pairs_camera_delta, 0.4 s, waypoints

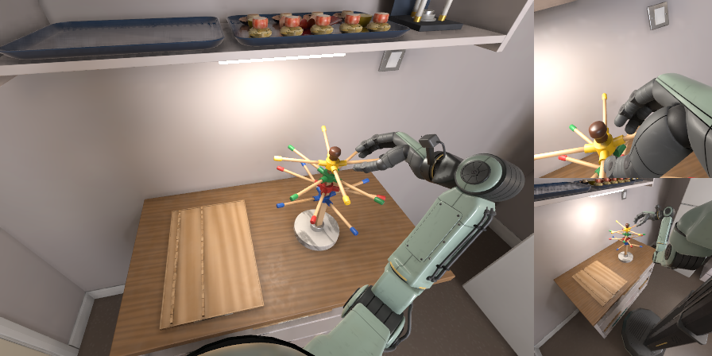R 252 -51 622, -69 20 69, 41 -68 61, 44, tips 19 25 149, 31 87 150, 9 88 150, -13 48 80. Base. Head -11 43. Camera 821, 0 -73 -68

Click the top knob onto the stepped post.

position x=+5 y=+66 z=-41 rotation rx=+5.9 ry=+3.8 rz=-6.1 grip=-1 thumb thumb_x=+0 thumb_y=+0 thumb_z=+0 middle middle_x=+0 middle_y=+0 middle_z=+0 ring ring_x=+0 ring_y=+0 ring_z=+0 | base forward=+0 left=+0 turn_left=+0.0
